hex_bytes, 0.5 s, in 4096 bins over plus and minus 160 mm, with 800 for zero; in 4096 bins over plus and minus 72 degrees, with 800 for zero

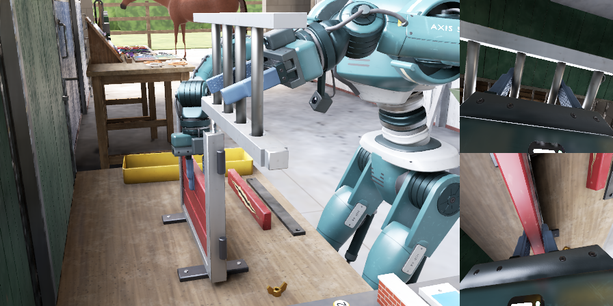R -78 398 1023, 3 99 -12, 97 0 25, 23. L -10 108 628, -91 34 -24, 25 -1 -97, 79. Base. Camera 552, 0 30 95, 100 1 0

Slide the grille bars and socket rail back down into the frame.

7D27F86C280080080097E800800800800800800A38800800800
